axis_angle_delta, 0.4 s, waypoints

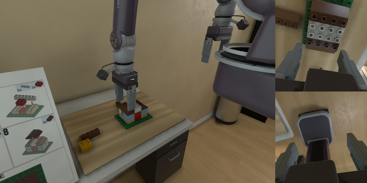R 331 -115 228, 0 0 -100, 0 -100 0, 94. L 392 270 94, 0 0 -100, -99 -11 0, 69. Base. Camera -39 471 379, 77 -45 -45, -51 -86 1

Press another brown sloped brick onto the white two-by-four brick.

right position: 0.0 0.0 0.0
left position: -0.6 5.4 1.8; rotation: 0.00 0.00 1.00 30.9; gripper: 7.2
base: 0.0 0.0 0.0
